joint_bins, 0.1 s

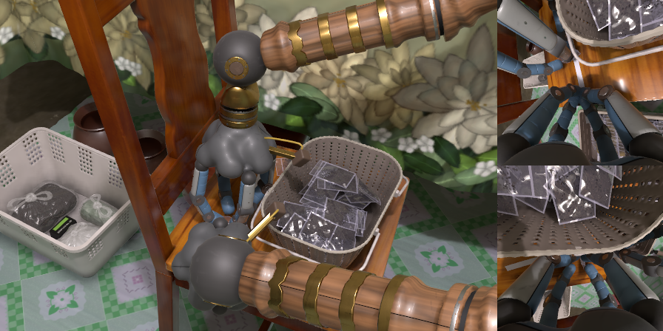R joints -2 30 -26 44 26 -69 -29, 685 -23 478, -3 21 -98, 70 71 13, 22, tips 0 -14 180, 13 2 180, 0 27 179, -27 0 179. L joints 18 8 -25 64 43 -51 13, 664 76 469, 36 -53 -77, -87 -48 -7, 0, tips 0 8 177, 11 1 180, 2 -9 180, -9 -2 176. Torso joints 315. Camera 339 608 1263, 33 -65 -68, -90 -44 -1

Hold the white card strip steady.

129 128 128 128 128 128 127 26 128 128 128 128 128 128 128 128 128 128 128 128 128 128 128 128 128 128 128 0 128 128 128 128 128 128 128 128 128 128 128 128 128
